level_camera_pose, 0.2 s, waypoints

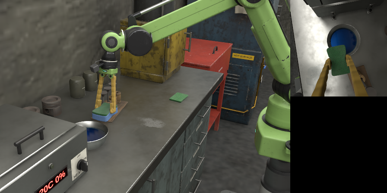R -136 526 1085, -7 98 -16, -92 0 40, 48. Camera 641, 1 40 92, 100 -3 0
R466632521493598484408500540048

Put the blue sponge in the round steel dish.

R458632514493598484408500540047
